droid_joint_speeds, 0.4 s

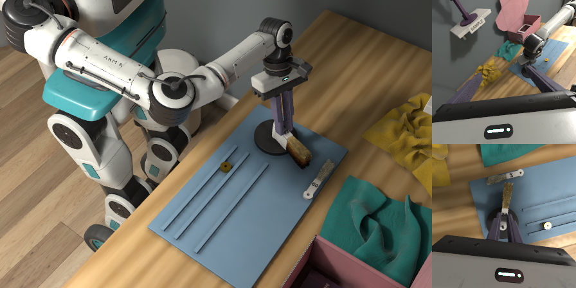R joints 73 0 -86 75 -124 94 105, 508 27 81, 25 -15 -96, -51 -86 0, 17. L joints 31 57 14 131 -91 92 -9, 437 252 387, 62 -51 -60, -73 -65 -21, 128. Torso joints 384. Camera 728 -759 1041, -29 54 -79, 89 46 0

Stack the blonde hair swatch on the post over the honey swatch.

[0.00, 0.00, 0.00, 0.00, 0.00, 0.00, 0.00, 0.74, 0.00, 0.00, 0.00, 0.00, 0.00, 0.00, 0.00, 0.00, 0.000]
